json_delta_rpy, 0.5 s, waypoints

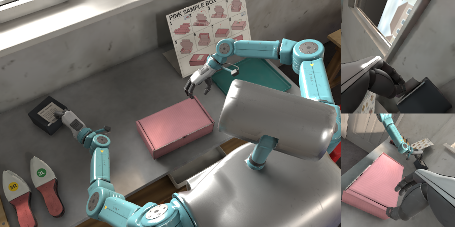R 524 -178 917, -8 5 -100, 22 98 3, 44, tips 15 17 124, 21 76 125, 4 76 125. L 730 339 884, 79 36 -50, -45 -21 -87, 0, tips 15 -40 123, 21 -50 125, 4 -53 124. Base. Camera -98 326 1931, 49 -29 -82, -51 -86 0

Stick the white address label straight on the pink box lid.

{"right": {"position": {"x": 1.5, "y": 0.0, "z": 0.0}, "rotation": {"roll": -0.1, "pitch": 0.0, "yaw": -0.2}, "thumb": {"thumb_x": -0.1, "thumb_y": -0.3, "thumb_z": 0.0}, "index": {"index_x": 0.1, "index_y": -0.5, "index_z": 0.1}, "middle": {"middle_x": 0.0, "middle_y": 0.1, "middle_z": 0.4}}, "left": {"position": {"x": -17.0, "y": -31.9, "z": 56.9}, "rotation": {"roll": 0.1, "pitch": -0.1, "yaw": -0.1}, "thumb": {"thumb_x": 1.2, "thumb_y": -8.5, "thumb_z": -3.4}, "index": {"index_x": -0.5, "index_y": 7.1, "index_z": -3.7}, "middle": {"middle_x": 0.1, "middle_y": 1.7, "middle_z": -0.8}}, "base": {"forward": 0.5, "left": 0.8, "turn_left": 0.0}}
